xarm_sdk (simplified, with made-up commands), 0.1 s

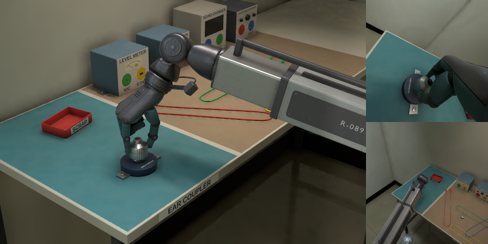R 698 46 56, 0 -1 -100, 66 75 0, 17, tips 15 20 122, 15 71 123, 7 32 70, -8 28 64, -17 31 56. Base. Camera 214 1041 695, 31 -83 -47, -94 -35 0
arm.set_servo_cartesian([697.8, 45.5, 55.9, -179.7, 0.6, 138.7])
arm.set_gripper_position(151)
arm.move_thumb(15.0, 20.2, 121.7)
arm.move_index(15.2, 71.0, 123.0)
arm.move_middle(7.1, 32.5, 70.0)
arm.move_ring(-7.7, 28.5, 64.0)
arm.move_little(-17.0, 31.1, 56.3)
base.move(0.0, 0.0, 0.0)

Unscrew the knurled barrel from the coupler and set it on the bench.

arm.set_servo_cartesian([698.4, 45.8, 56.8, -180.1, 0.0, 148.2])
arm.set_gripper_position(14)
arm.move_thumb(16.3, 38.8, 116.8)
arm.move_index(17.6, 51.4, 119.0)
arm.move_middle(7.0, 31.7, 70.1)
arm.move_ring(-7.9, 28.6, 62.5)
arm.move_little(-16.5, 31.1, 57.5)
base.move(0.1, 0.0, 0.0)
